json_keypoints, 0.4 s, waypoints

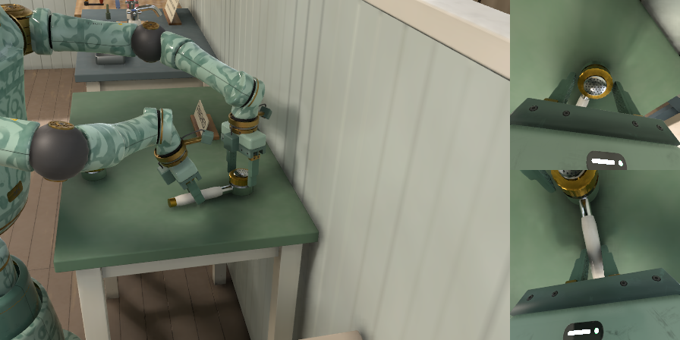R 531 105 878, 34 25 -91, 58 -81 -1, 23. L 627 175 905, 0 0 -100, 72 -69 0, 68. Camera 762 -934 1548, -8 87 -49, 99 12 5
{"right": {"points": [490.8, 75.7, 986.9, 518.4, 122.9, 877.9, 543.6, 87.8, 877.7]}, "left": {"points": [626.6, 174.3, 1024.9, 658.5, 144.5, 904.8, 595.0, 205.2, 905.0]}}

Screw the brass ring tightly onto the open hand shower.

{"right": {"points": [490.7, 75.7, 987.3, 521.0, 119.0, 878.3, 540.6, 91.8, 878.1]}, "left": {"points": [626.5, 174.4, 1025.6, 653.5, 149.7, 905.6, 600.3, 199.4, 905.5]}}
